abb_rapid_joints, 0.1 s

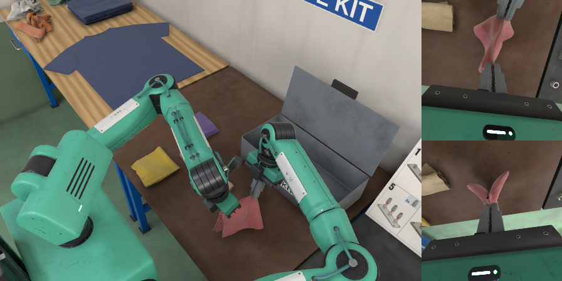R joints 98 26 -89 94 -65 100 -108, 525 -68 154, -31 0 -95, -1 -100 0, 2. L joints 100 9 -84 118 84 -98 107, 427 -61 156, 32 0 -95, -1 -100 0, 3. Torso joints 508. Base. Camera 49 -481 1012, 43 55 -71, 78 -63 -2
T_ROB_R: MoveAbsJ [98.4,25.6,-88.7,94.1,-64.8,100.4,-108.2], vmax, fine, tool0;
T_ROB_R: g_MoveTo 2.1;
T_ROB_L: MoveAbsJ [99.5,9.3,-83.9,118.2,84.0,-98.1,107.3], vmax, fine, tool0;
T_ROB_L: g_MoveTo 3.2;
Set_torso [508.5];
Set_base [0.0,0.0,0.0];

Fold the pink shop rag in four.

T_ROB_R: MoveAbsJ [98.3,22.8,-88.4,93.4,-64.7,99.8,-106.2], vmax, fine, tool0;
T_ROB_R: g_MoveTo 0.0;
T_ROB_L: MoveAbsJ [99.3,12.4,-83.4,121.5,84.5,-98.5,107.5], vmax, fine, tool0;
T_ROB_L: g_MoveTo 0.0;
Set_base [0.0,0.2,0.0];
